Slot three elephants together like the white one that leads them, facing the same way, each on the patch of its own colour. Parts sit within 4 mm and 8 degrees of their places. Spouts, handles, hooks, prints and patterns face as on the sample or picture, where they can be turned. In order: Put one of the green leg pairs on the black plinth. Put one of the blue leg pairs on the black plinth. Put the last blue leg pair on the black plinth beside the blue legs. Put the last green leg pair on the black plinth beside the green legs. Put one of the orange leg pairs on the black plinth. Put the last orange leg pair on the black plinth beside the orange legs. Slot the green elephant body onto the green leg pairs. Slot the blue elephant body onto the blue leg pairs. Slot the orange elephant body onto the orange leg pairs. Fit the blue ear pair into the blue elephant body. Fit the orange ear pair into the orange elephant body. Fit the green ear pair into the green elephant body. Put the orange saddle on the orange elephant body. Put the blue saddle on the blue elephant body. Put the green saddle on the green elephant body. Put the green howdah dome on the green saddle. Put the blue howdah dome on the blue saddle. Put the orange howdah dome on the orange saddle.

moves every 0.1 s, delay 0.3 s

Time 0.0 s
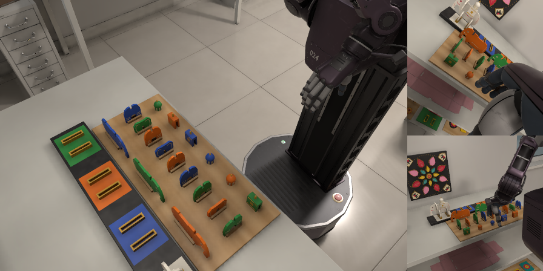C552 R574635384500600500416500446081t513490603i518589604m503590605r489590602l476588586e551550430

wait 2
Ri501500500r500491501l500498501
Rm501500500r500464495l502480506
Ri502500500m502500500r502447472l505455497
Rr502458456l506449473
Rr502482464l503470461
Rl502491469
Rl500500489
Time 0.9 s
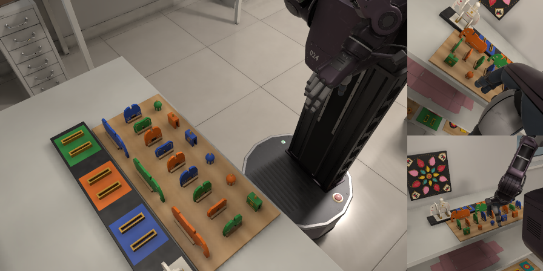C552 R574635384500600500416500446081t513490603i519589604m505590605r490541585l480552588e551550430

Rr500500496l501500496
R501500500500501499500r500500498
R502502501500503496500r500500498
R505504503500507491500l500500499e497500501
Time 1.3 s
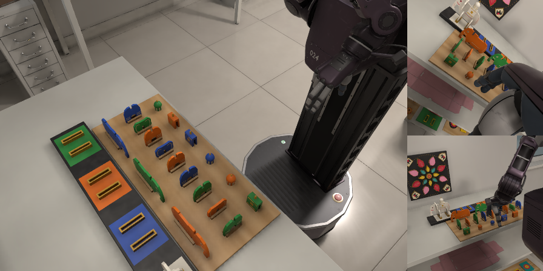C552 R574635384500600500416500446081t513489603i520589604m505590605r492533559l482532552e551550430

R509507505500513485500e496500503
R514508506500520479500e494500504
R519507505500527472500e490501504
R523505503500534467500e488501505
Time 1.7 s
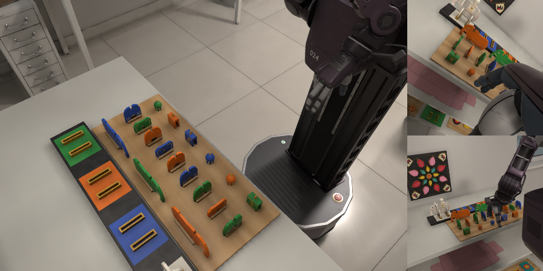C552 R575636385508600500413507452081t513489603i520589604m505590605r492533556l482533550e550550430

R527501500500541462500e486502507
R529494494501548458500e483503508
R529486486502555454500e481504509
R524478476504562451500e480504509
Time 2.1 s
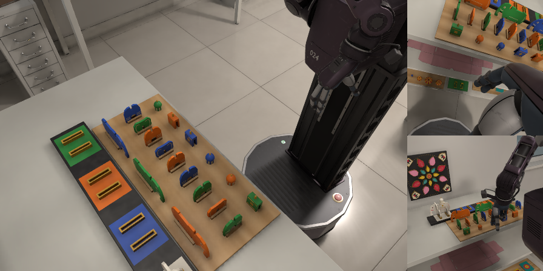C552 R584639386544589490410542487081t513489603i520589604m505590605r492533556l482533550e546551432

R515471466506568448500e479505510
R501465457508572445500e478506511
R485462450509576442500
R465463448511579441500
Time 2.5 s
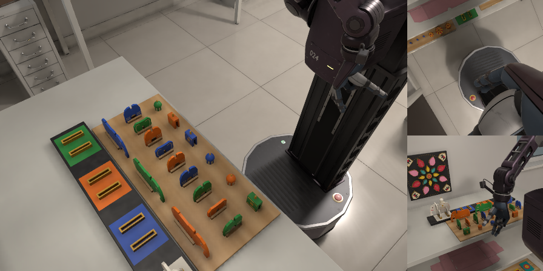C552 R595631379565554447465584542081t513489603i520589604m505590605r492533556l482533550e539552436

R445467451512580439500
R428475459512579438500
R414486470510579439500
R405497483509579440500
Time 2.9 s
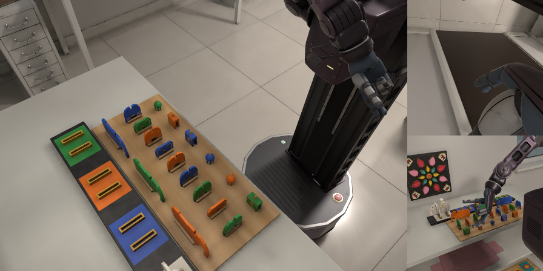C552 R586616358514531406574560531081t513489603i520589604m505590605r492533556l482533550e531555440

R404508499507577444500
R408517514505575448500
R417525527504571454500
R428529537504568459500e486510511
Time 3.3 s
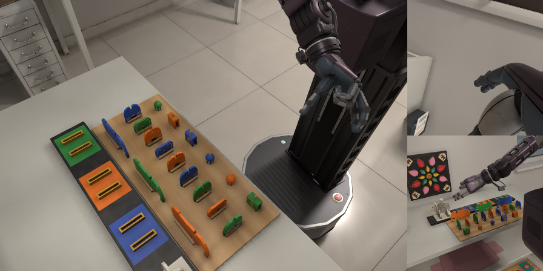C552 R550613348457560433578488439081t513489603i520589604m505590605r492533556l482533550e523559445

R441530543504562465500e489507510
R454528545504556472500e491506509
R466526544504550477500e492506508
R476523540505542482500
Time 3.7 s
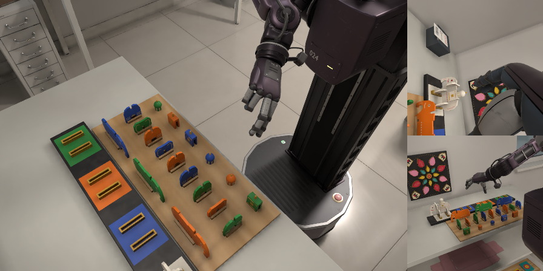C552 R519624361463591480483472405081t513489603i520589604m505590605r492533556l482533550e517563450

R485517533505533487500
R491512526504525491500
R496507517503516494500
R498504509502508497500
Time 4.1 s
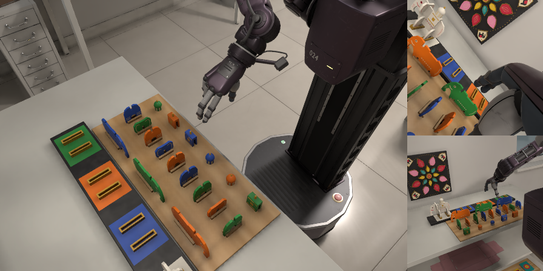C552 R506634378488599502424492436081t513489603i520589604m505590605r492533556l482533550e514565453

hold
hold
hold
hold
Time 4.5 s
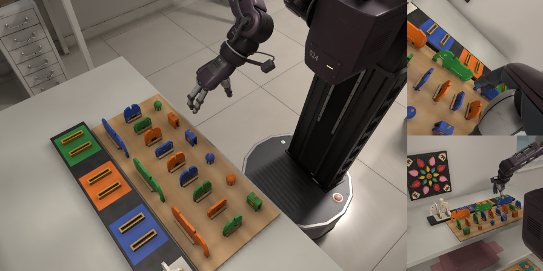C552 R505637384496600507412500452081t513489603i520589604m505590605r492533556l482533550e513566454

hold
R502499499
R503499499
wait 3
B501499503
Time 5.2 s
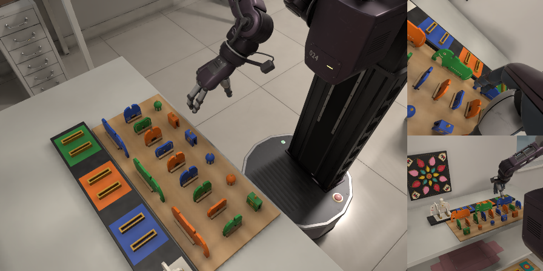C552 R505637384496600508412500452081t513489603i520589604m505590605r492533556l482533550e513566453

B504496511
B508492523
B512487536
B515484547
B519480556
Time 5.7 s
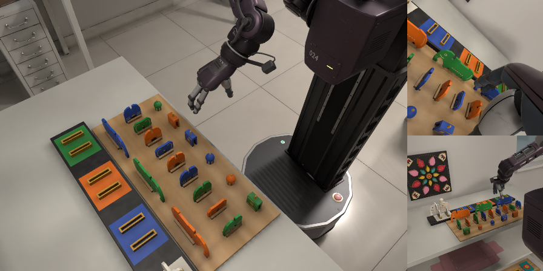C552 R505637382496600508413500450081t513489603i520589604m505590605r492533556l482533550e511566451

R500500499 B522478564
B525476571
B526475576
B527474578
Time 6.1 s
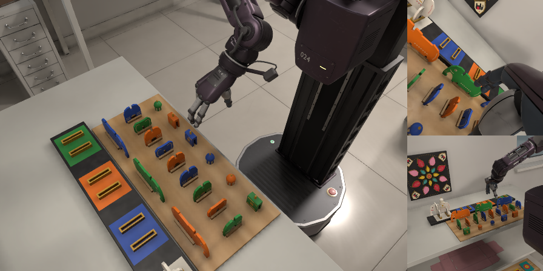C552 R505637370495600507422500438081t513489603i520589604m505590605r492533556l482533550e500566438

B527474579
B526474577
B525475574
B523477567
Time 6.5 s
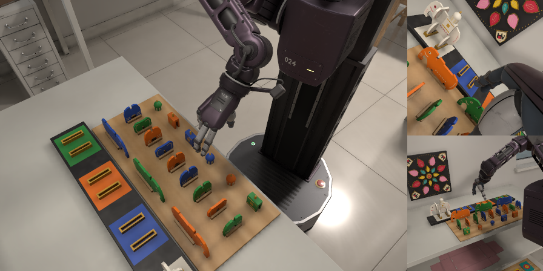C552 R508637351494600506437500422081t513489603i520589604m505590605r492533556l482533550e489566416

B521480560
B518483552
B514486542
B509490529
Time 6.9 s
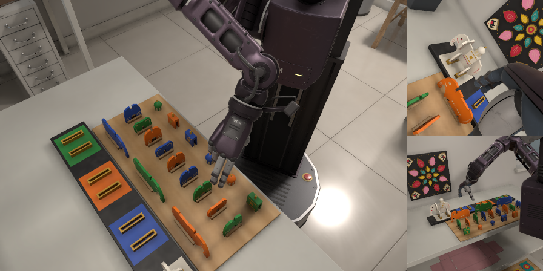C552 R516637335493600504455500411081t513489603i520589604m505590605r492533556l482533550e483566394

B505494517
hold
hold
hold
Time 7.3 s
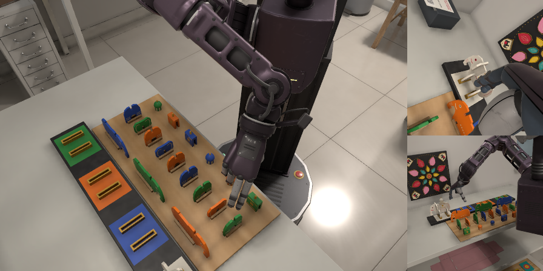C552 R521637327492600503466500406081t513489603i520589604m505590605r492533556l482533550e482565384

hold
hold
R501498500
R502492501e500493500
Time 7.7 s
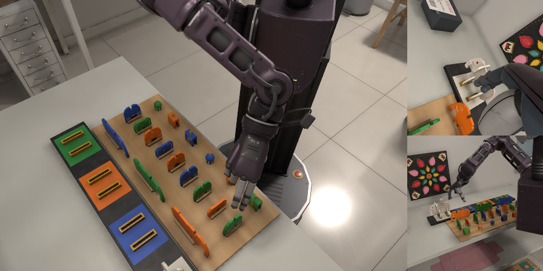C552 R521637327492600503466500406081t513489603i520589604m505590605r492533556l482533550e482566384

R502484501e500484500
R501476501e500477501
R501472500e500475502
R501473500e500476502
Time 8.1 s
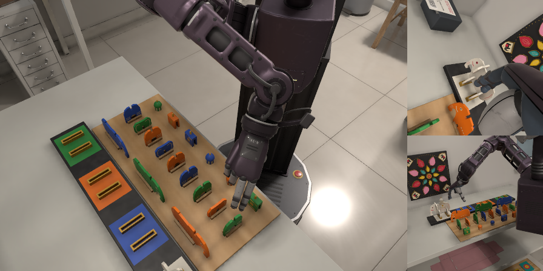C552 R521635327492600503466500406081t513489603i520589604m505590605r492533556l482533550e482563384

R501476500e500478500
R501483500e500480497
Re500487497
R502498501
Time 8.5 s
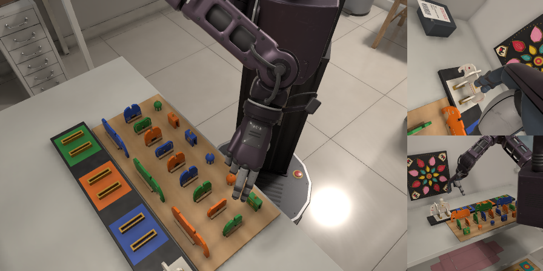C552 R521625327492600503466500406081t513489603i520589604m505590605r492533556l482533550e482553385

hold
hold
hold
R501501500500499500500t500501500i500499500m500499500
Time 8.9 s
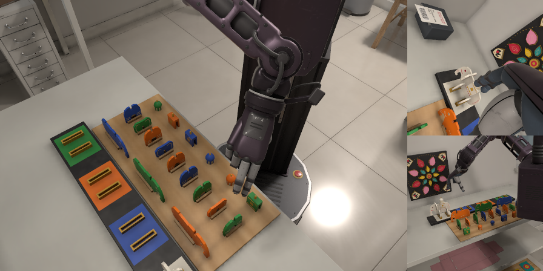C552 R521622327492600503466500406081t513489603i520589604m505590605r492533556l482533550e482550384

R500511499499493501500t500512501i500485501m500488500
R499523498499486503500t500512501
R499530498499481504500t500514501i500488500m500488500
R499531498499480503500t500513500i500489500m500488500
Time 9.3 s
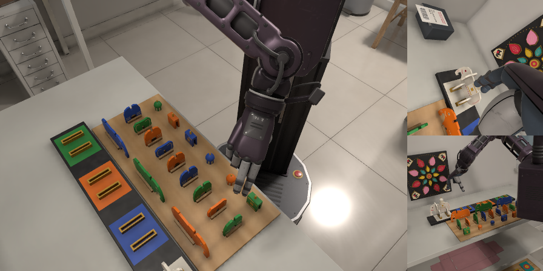C552 R521623327492600503469500405079t513493604i520584605m505586605r492533556l482533550e481551384

R499530499498480503500t500512500i500488500m500488500
R499529500498480503500t500512500i500488500m500488500
R500528500499480503500t500511500i500495500m500488500e482527495
R500528499499480503500t500503500i500495500m500495500e482529496
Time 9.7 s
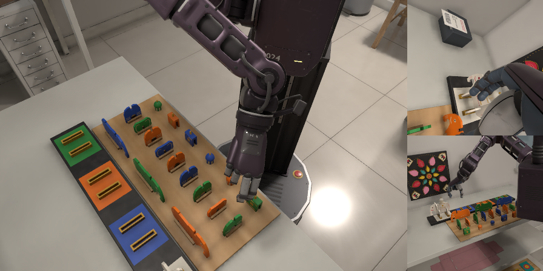C552 R520635326487599498495497400045t513510605i520566605m505569605r492533556l482533550e476558381

R499528498499480503500t500503500m500496500e481532497
R499528499498481504500t500504499i500496499m500497499r500501499e482532498
R499528499498481503500t501517496i499492498m500491497r500500498l500501498e485529499
R499528499498480503500t500505499i500497500m500497499r500500499l500501500e487530500
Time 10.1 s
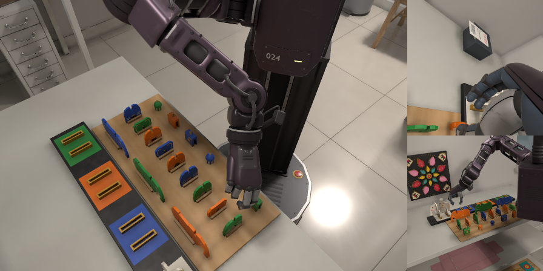C552 R519646325484598493522496403029t513518605i520559605m505560605r492533556l482533550e470569379

R499529499499480503500t500497501i500502501m500502501l500500501e487530501
R499530499499481503500r500500501
R499529499498482503500
R499525500498485503500t500498500
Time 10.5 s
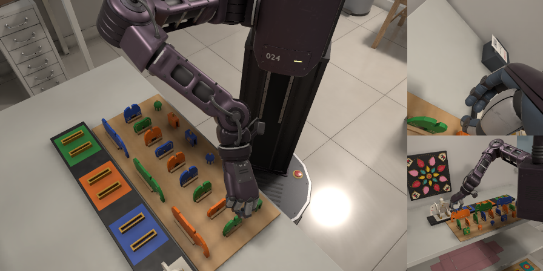C552 R519658324483597486547496412017t513526603i520555605m505555604r492533555l482533550e464581379

R499516501499491502500e496513501
Re498507501
R501500500500499500500
hold
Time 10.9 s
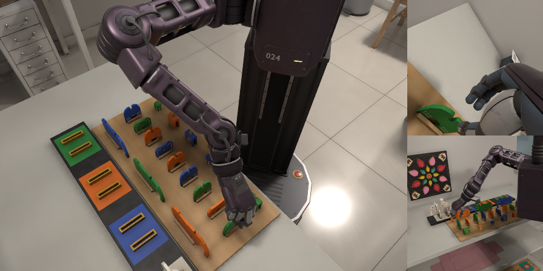C552 R518667324482596480564496423023t513521604i520557605m505557605r492533556l482533550e462588379

hold
hold
R502508500t500505500i500495500m500495500
R502516500500501500500
R501521500i500494500m500495500
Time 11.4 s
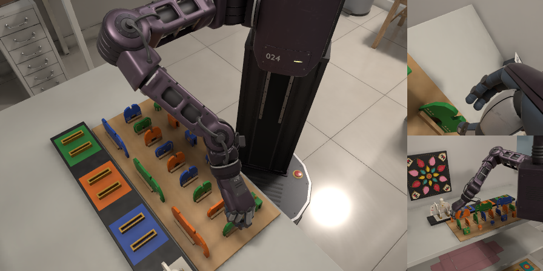C552 R518668324483597480565496424024t513521604i520557605m505557605r492533556l482533550e462589379

R501518500t500504500i500494500m500495500
R501513500i500494500m500495500
R501507500t500504500i500494500m500495500
R501503500t500504500i500494500m500495500
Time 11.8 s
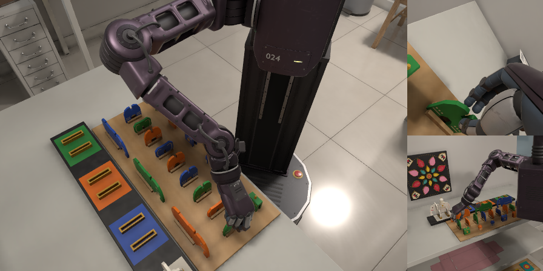C552 R518675323483597481564496423012t513526604i520550606m505551605r492533556l482533550e462595378

Rt500504500i500495499m500495500
R501500501t500501500i500497499m500499500
Rt500506498i499496498m500499498r500501499l500500499
Rt501510496i498495498m500497497r500500497l501500498
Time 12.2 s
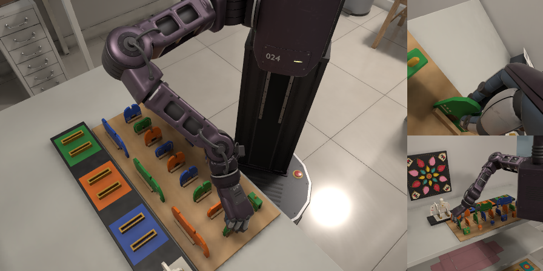C552 R518676323483597480564496423004t513529605i520545606m505545606r492533556l482533550e462597378

R501498501m500497498
R500489501t501509497i499494498m500496499r500500498l501500498
R498477502r500500498l501500498
R489466507r500500498
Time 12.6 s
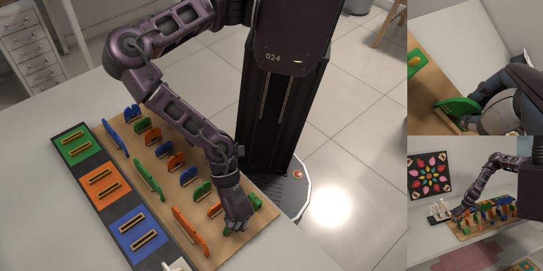C552 R518677323483597481564496423002t513530604i520545606m506545605r492533553l482533549e462597378

R479460514m499496498r500500498l500500498e480472528
R467463521501500499500e469481543
R459471526r500500498l500500498e464494554
R453480529e465504560
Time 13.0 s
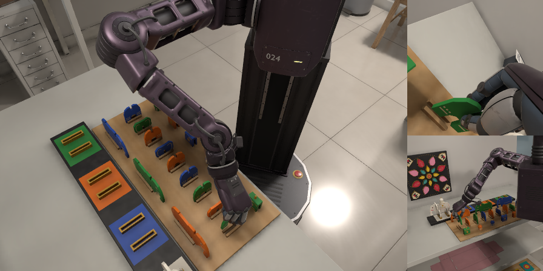C552 R514665326483596480564496423002t513530604i521544606m506545605r492533551l483533546e458588383

R451486530e469512564
R450491530501500500500t502509497r500501498l500501499e474515566
R450495531e481518565
R449497531501500500500e488517562
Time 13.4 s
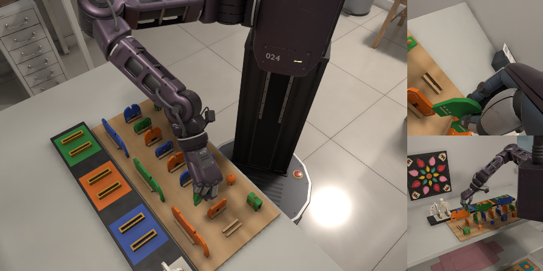C552 R496656336484597481564496423002t513530604i521544606m505545605r492533549l482533545e444588406

R450498530
R449499530501499500500
R450499530i498494498r499501499l500501499
R450499530501500500500
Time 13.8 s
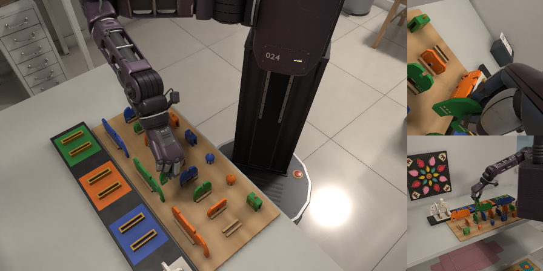C552 R475654348485597482564496423002t513530604i521544606m505545605r492534548l482534544e438595430

R449499531501500500500
R449499531
R449499530501499500500
R450499529e507510520
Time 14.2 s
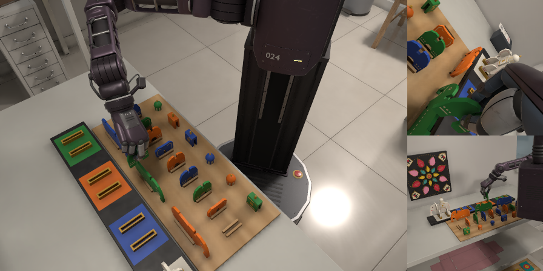C552 R455654360485597483564496423002t513530604i521544606m505545605r491535547l482535543e440601448

R449499530501500500500e506511516
R449500530
R449502530501500500500
R450506529501500500500
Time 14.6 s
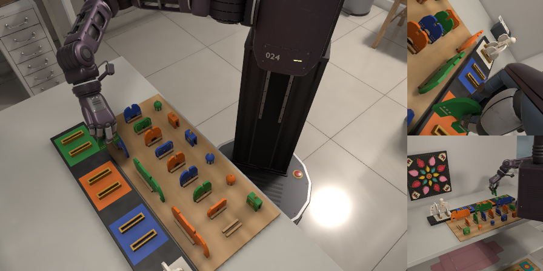C552 R434654372486598483564496424002t513530604i520544606m505545605r491535547l482535543e442605458

R451511528
R455520526501500500500
R462527522
R475529514
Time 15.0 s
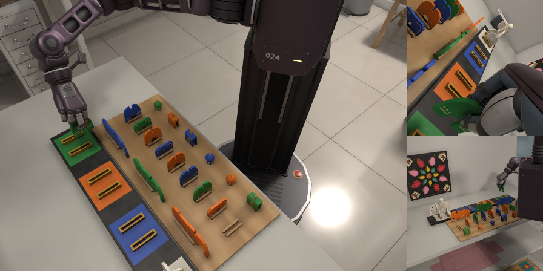C552 R414656383487598483564495423002t513530604i520544606m505545605r491535547l482535543e442605458

R487526507
R496517502
hold
hold
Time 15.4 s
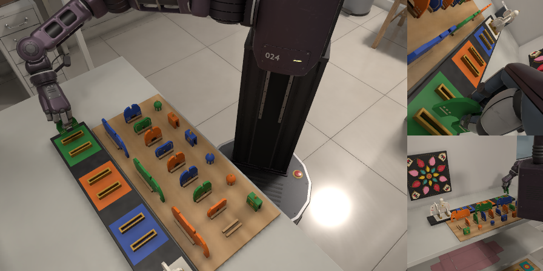C552 R403667390488598484564495424002t513530604i520544606m505545605r491535547l482535543e440603451

hold
hold
hold
R501501500498503497500
R501502501495506495500
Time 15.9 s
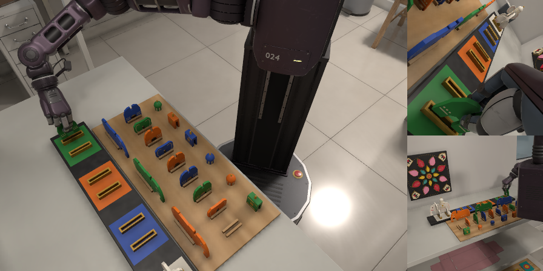C552 R402669390487598484564496423002t513530604i520544606m505545605r491535547l482535543e440603450

R501504501496505496500
R502505500
R501504499
R501503499499500501500
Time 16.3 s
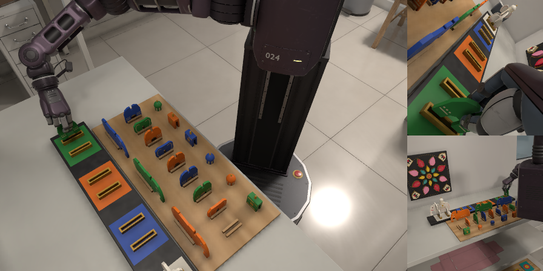C552 R402670390491598481560490420002t513530604i520544606m505545605r491535547l482535543e440603450

R502502501497500504500
R504502502495500506500
R504503503496500505500
R504504501498500503500t503510497i498493497r500501500
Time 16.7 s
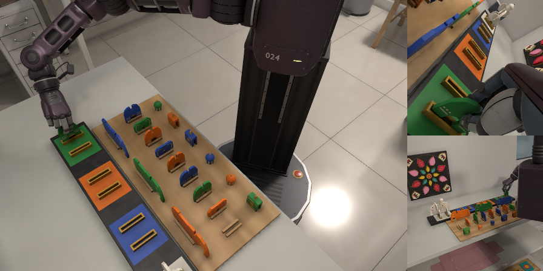C552 R402671390489597479560489420002t513530604i520544606m505545605r491535547l482535543e440603450

R502504499500500500500
R500504498501500499500
R500502499
R501500500501500499500
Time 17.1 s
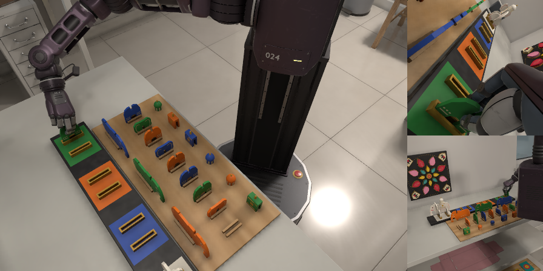C552 R403673390485596475560489421002t513530604i520543606m505545605r491536547l482535543e441604453

hold
hold
Rt502507498i498495498m500498499
Rt501502500i499498500m500499500
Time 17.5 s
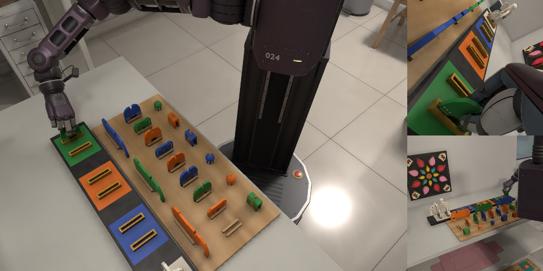C552 R403674390486596476560489421002t513530604i521543606m505545605r491536547l482535543e440604451

Rt500499500i500501500m500501500
R502496500t500497500i501504500m500503500
R502484500t500495500i501507501m500505500
R505471501t500490500i502516499m500511500r500500503l500499501
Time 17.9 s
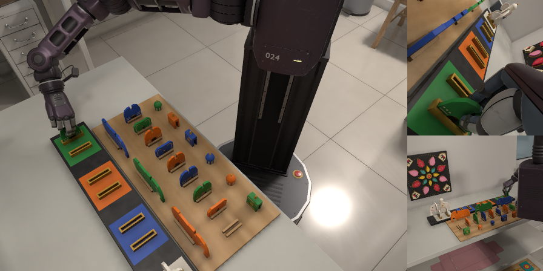C552 R403674390486596476560489421004t513529605i520544606m505546605r491536547l482535543e440604451

R518467509501499500500t500492500i499511499r500499503l500498505
R534471518501499501500t500498500i499511499r500498506l500499503e518506546
R546482525502499502500t500501500i499503499r500499504
R551492528502498502500r500500503l501500501
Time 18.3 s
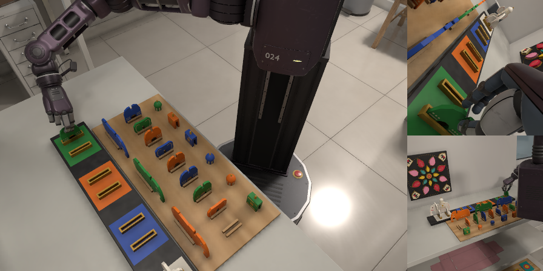C552 R405665391487596477560489421023t513520605i521554606m505555605r491535549l482534545e443605459

R554499528502498502500r500500502
R555503528502498501500l500500501
R553506526502498501500l500500501
R548510524r500500501l500500501
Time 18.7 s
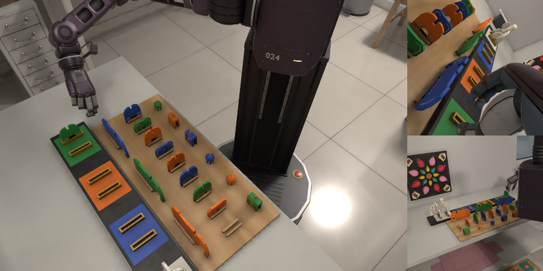C552 R423660402484596479562493422024t513521605i520557605m505557605r491534554l482533547e453606479

R537515518501498500500l500500501
R524518511l500500501
R511514504l500500501
hold
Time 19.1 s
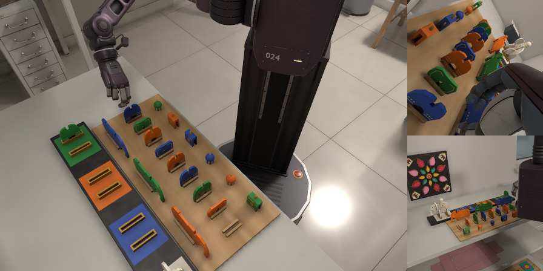C552 R441664412482596480564496423024t513521605i520557605m505557605r491534555l482533548e464605491

R501501499l501500501
hold
hold
hold
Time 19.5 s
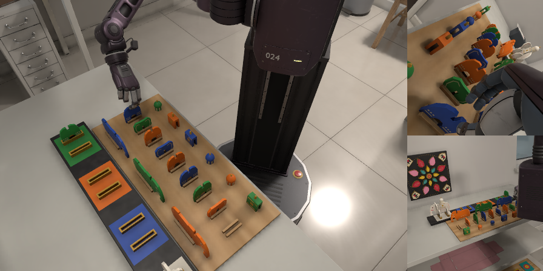C552 R444667413483597480564496424024t513521605i520557605m505557605r491534555l482533550e465605492

hold
R500500498
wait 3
R501509498t500506500i500496500m500495500e498507497
R500517498501499501500
R500521498t500505500i500496500m500495500
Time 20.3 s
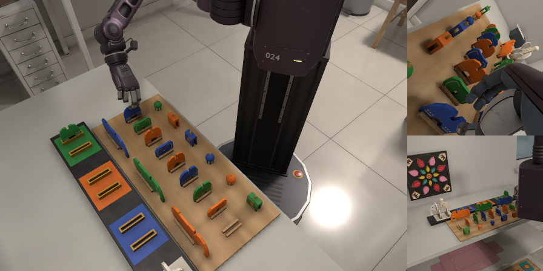C552 R444667413483597480564496424024t513521605i520557605m505557605r491534555l482533550e465605492

R500518499t500505500i500496500m500495500
R501513499t500505500i500496500m500495500
R501508500t500505500i500496500m500495500
Rt500505500i500496500m500495500
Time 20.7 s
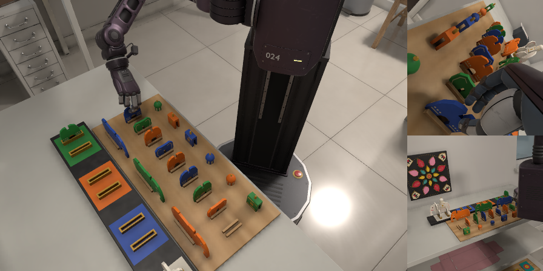C552 R444674413482597481565497424014t513527605i520553605m505552605r492534555l482533550e463608490

Rt500505500i500495500m500495500
Rt500500499i500495500m500500499
Rt500500499
Rt500509497i499499499m500496498
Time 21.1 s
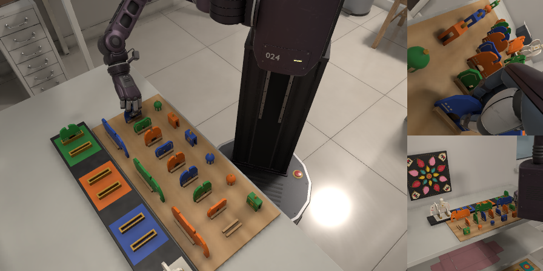C552 R444677413482597481565497424004t513531605i520548605m505547606r492534555l482533550e463609490

R501498498t501514496i499498498m500493498r500500498l500500498
R501490498i499497498
R501479497r500500497
R502467491t501511497l501500498
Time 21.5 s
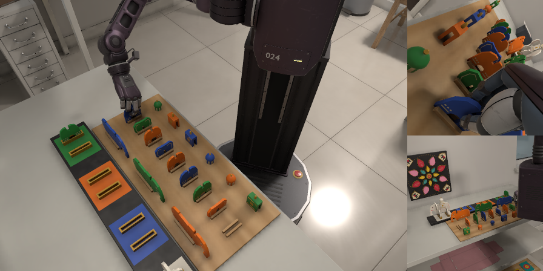C552 R444677413482597481565497424003t513531605i520546606m506546605r492534555l482533550e463609490

R503460482500500499500r500500498
R505461469r500500498l501500498
R506467458501500499500
R507476450r500500498l500500498
